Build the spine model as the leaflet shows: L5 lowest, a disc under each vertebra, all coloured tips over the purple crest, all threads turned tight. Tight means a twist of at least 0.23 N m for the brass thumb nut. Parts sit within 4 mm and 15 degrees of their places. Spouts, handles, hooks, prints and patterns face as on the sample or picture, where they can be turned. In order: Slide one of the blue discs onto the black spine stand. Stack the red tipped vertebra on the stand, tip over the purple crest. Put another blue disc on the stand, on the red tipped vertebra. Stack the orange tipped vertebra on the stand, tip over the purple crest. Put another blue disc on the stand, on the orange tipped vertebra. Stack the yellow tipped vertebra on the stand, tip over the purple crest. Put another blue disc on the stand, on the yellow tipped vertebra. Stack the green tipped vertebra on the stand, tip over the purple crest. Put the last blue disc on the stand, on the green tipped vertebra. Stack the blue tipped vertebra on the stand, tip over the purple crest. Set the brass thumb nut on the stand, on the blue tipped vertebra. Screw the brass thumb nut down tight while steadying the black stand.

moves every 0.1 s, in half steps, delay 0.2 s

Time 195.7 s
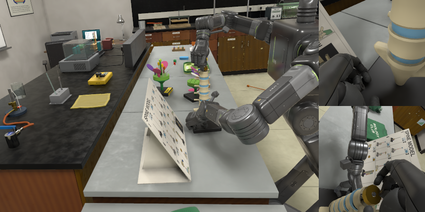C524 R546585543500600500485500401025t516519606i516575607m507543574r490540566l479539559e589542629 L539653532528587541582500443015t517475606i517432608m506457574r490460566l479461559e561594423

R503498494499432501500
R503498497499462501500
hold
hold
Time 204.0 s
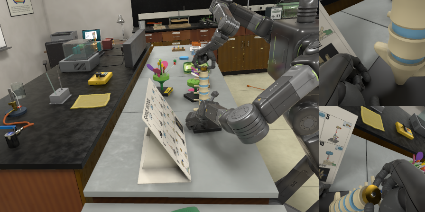C524 R547585544500600499422500562017t516524607i517568608m507544563r490542556l478542551e574516602 L539653532528587541582500443015t517474606i517431608m506457574r490460566l478461559e561593423

hold
hold
Rt502510497i502489495m500501500r500501500 Li500501500
R496500498501498499500t501504499i501495498 Lt499503501
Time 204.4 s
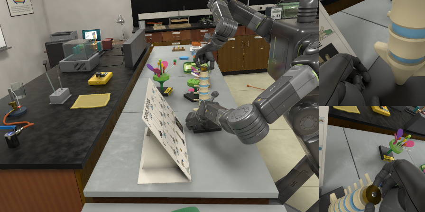C524 R547585544500600500435500576017t516524607i517568608m507544563r490542556l478542551e574513598 L539653532528587541582500443015t517474606i517431608m506457574r490460566l478461559e561593423

R496500498501490499500t500499500i500501500m500499500r500499500
R496500498500476500500t500499500m500499500r500499500
R497500500500450500500t500498500i500502500 Lt499503500
R501500501500426497500t500498500i500503500e536516565
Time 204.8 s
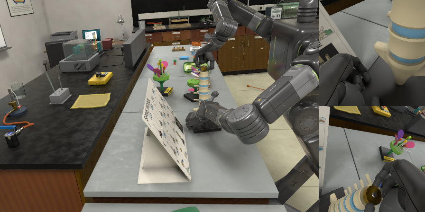C524 R546585543499600500431500573018t515523607i517568608m507544563r490542556l478542551e574513599 L539653532528587541582500443015t517474606i517432608m506457574r490460566l478461559e561593423

R503500503500406497500t499495500i499505500m500500501l500500501
R503498503501396499500i499505500m500499505r500498503l500499501
R503498500500390500500t499496499m500500506r500499506l501498505e572548597
R501498499500390500500t501500499i500501499m500500506l501499504
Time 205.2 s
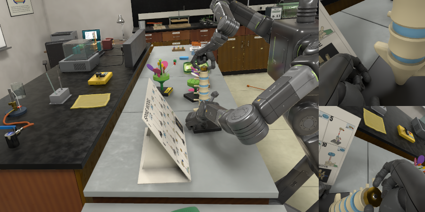C524 R546585543500600500404500528024t515519607i517573608m507544564r490541556l478541551e583519615 L539653532528587541582500443016t517475606i517432608m506457574r490460566l478461559e561593423

R501498499500398500500t501501500m500500506r500500503
R501498499500404500500r500500502l500500502 Lt499502500i500499500
R500498497499408501500t501501500m500500503r500500502
R500498497499410501500r500500502l500500502
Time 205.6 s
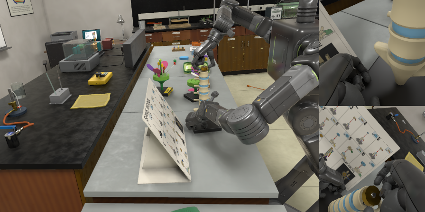C524 R546585543501600501410501457026t516518606i516574607m507543572r490540562l479540556e595528629 L539653532528587541582500443016t517476606i517433607m506457574r490460566l478461559e561593423

R500498497497412500500r500500502l500500502 Lt499502501
R502498496500408500500r500500502e476556501
R502498496500404500500 Lt499503501i499499501
R503500497500398500500
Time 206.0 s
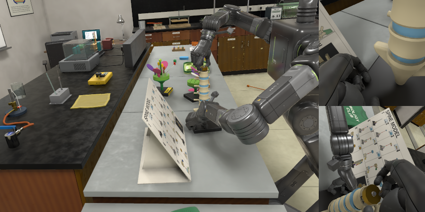C524 R546585543500600500460500408025t517519606i516574607m507543574r490540565l478540558e595537631 L539653532528587541582500443016t517476605i517433607m506457574r490460566l478461559e561594423

R503498497500396500500l501499501 Li499498502
R504498496499410501500
R504498496499432501500 Lt498503501
R503498497500462500500 Lt498503501
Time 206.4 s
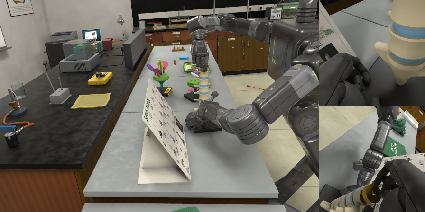C524 R546585543500600500520500402025t517519606i516574607m507543574r490540566l479539559e584544625 L539653532528587541582500443017t517477605i517433607m506457574r490460566l478461559e561594423

Lt498504501
Lt499504501i499497501
R503498500500500500500 Lt499505501
Lt499503500
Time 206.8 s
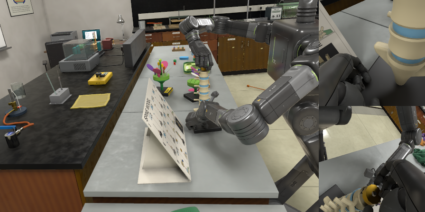C524 R546585543500600500543500410025t517519606i516574607m507543574r490540566l479539560e581545622 L539653532528587541582500443018t517478606i517433608m506457574r490460566l478461559e561593423

hold
Rt500505500i500495500 Lt499503500
R503500497501502501500
R503500497501504501500i500495500
R501498499500506500500i500495500
